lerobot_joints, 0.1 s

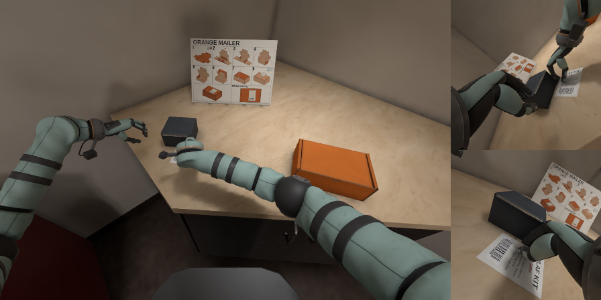R joints 62 -2 -58 62 26 -76 111, 555 154 16, 21 31 -93, 97 -14 17, 0, tips 13 38 103, 17 45 104, 4 45 103. L joints 26 49 -4 91 109 -69 -23, 540 295 112, 28 -32 -90, -60 68 -43, 19, tips 13 -24 104, 18 -55 105, 3 -55 105. Torso joints 315. Base. Head 0 45. Camera 105 4 533, 67 0 -74, 0 -100 0
{"right_j1.pos": 61.8, "right_j2.pos": -1.8, "right_j3.pos": -58.2, "right_j4.pos": 62.5, "right_j5.pos": 25.9, "right_j6.pos": -76.0, "right_j7.pos": 111.4, "right_grip.pos": 0, "right_thumb_x.pos": 13.4, "right_thumb_y.pos": 38.3, "right_thumb_z.pos": 102.6, "right_index_x.pos": 16.9, "right_index_y.pos": 45.3, "right_index_z.pos": 104.4, "right_middle_x.pos": 4.2, "right_middle_y.pos": 45.5, "right_middle_z.pos": 103.4, "left_j1.pos": 25.9, "left_j2.pos": 49.4, "left_j3.pos": -4.0, "left_j4.pos": 91.1, "left_j5.pos": 109.5, "left_j6.pos": -69.2, "left_j7.pos": -22.5, "left_grip.pos": 23, "left_thumb_x.pos": 13.0, "left_thumb_y.pos": -23.8, "left_thumb_z.pos": 104.5, "left_index_x.pos": 17.9, "left_index_y.pos": -55.0, "left_index_z.pos": 105.5, "left_middle_x.pos": 3.2, "left_middle_y.pos": -54.9, "left_middle_z.pos": 105.2, "t1.pos": 315.2, "forward.pos": 0.0, "left.pos": 0.0, "turn_left.pos": 0.0, "pan.pos": 0.1, "tilt.pos": 44.7}

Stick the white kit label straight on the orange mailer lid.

{"right_j1.pos": 62.7, "right_j2.pos": -1.4, "right_j3.pos": -59.3, "right_j4.pos": 62.9, "right_j5.pos": 27.2, "right_j6.pos": -77.1, "right_j7.pos": 113.2, "right_grip.pos": 0, "right_thumb_x.pos": 15.4, "right_thumb_y.pos": 61.3, "right_thumb_z.pos": 89.6, "right_index_x.pos": 15.9, "right_index_y.pos": 26.3, "right_index_z.pos": 95.4, "right_middle_x.pos": 4.4, "right_middle_y.pos": 38.9, "right_middle_z.pos": 99.4, "left_j1.pos": 25.8, "left_j2.pos": 49.5, "left_j3.pos": -3.9, "left_j4.pos": 91.2, "left_j5.pos": 109.5, "left_j6.pos": -69.2, "left_j7.pos": -22.4, "left_grip.pos": 23, "left_thumb_x.pos": 13.0, "left_thumb_y.pos": -23.1, "left_thumb_z.pos": 104.4, "left_index_x.pos": 17.8, "left_index_y.pos": -55.0, "left_index_z.pos": 105.5, "left_middle_x.pos": 3.2, "left_middle_y.pos": -54.9, "left_middle_z.pos": 105.2, "t1.pos": 314.8, "forward.pos": 0.0, "left.pos": -0.1, "turn_left.pos": 0.0, "pan.pos": 0.1, "tilt.pos": 44.7}
